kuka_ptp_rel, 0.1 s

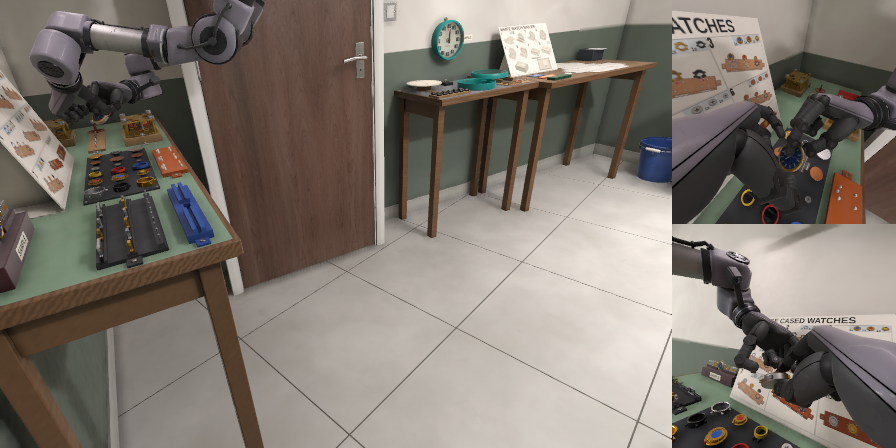R joints 31 -7 51 84 -63 -67, 590 53 1006, 1 82 -57, 62 44 65, 0, tips 14 38 124, 21 56 125, 5 45 63, -12 43 56, -28 40 51. L joints 29 -5 72 39 -77 -5, 589 72 1009, -28 -57 -77, -93 35 7, 32, tips 15 -14 109, 24 -79 111, 5 -43 73, -11 -40 65, -27 -38 59. Torso joints 633. Base. Camera 61 1135 1197, -5 -88 -47, -99 9 -6

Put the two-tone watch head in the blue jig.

R: SET_thumb({thumb_x 0.2, thumb_y 1.4, thumb_z -0.1})
L: PTP_REL {A1 1.13, A2 1.18, A3 0.48, A4 1.00, A5 -1.42, A6 0.84}
L: GRIP(32.4)
